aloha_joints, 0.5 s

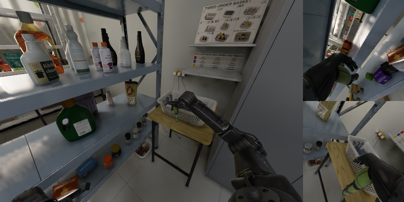R joints 37 61 -17 106 38 -87 42, 517 -451 882, 10 -10 -99, 89 -43 13, 96, tips 15 -10 124, 21 99 126, 4 103 125, -13 104 121, -28 103 103. L joints 7 12 -28 129 -52 -101 24, 412 272 788, 14 59 -80, -84 -36 -41, 12, tips 15 -33 125, 24 -60 125, 6 -60 125, -10 -40 66, -22 -39 59. Torso joints 292. Base. Head -29 29. Camera 101 -45 1288, 77 -42 -48, -48 -88 0
[0.119, 0.213, -0.484, 2.252, -0.903, -1.764, 0.426, 0.12, 0.015, -0.033, 0.125, 0.024, -0.060, 0.125, 0.006, -0.060, 0.125, -0.010, -0.040, 0.066, -0.022, -0.039, 0.059, 0.643, 1.065, -0.298, 1.846, 0.656, -1.523, 0.735, 1.00, 0.015, -0.010, 0.124, 0.021, 0.099, 0.126, 0.004, 0.103, 0.125, -0.013, 0.104, 0.121, -0.028, 0.103, 0.103, 0.292, 0.000, 0.000, 0.000, -0.499, 0.498]

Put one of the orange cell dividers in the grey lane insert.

[0.443, 0.112, -0.523, 2.191, -0.990, -1.841, 0.077, 0.13, 0.015, -0.033, 0.125, 0.024, -0.060, 0.126, 0.006, -0.060, 0.125, -0.010, -0.040, 0.065, -0.021, -0.039, 0.059, 0.645, 1.064, -0.299, 1.848, 0.656, -1.526, 0.735, 1.00, 0.015, -0.010, 0.124, 0.021, 0.104, 0.125, 0.004, 0.104, 0.126, -0.013, 0.104, 0.121, -0.028, 0.103, 0.103, 0.291, 0.000, 0.000, 0.000, -0.498, 0.498]
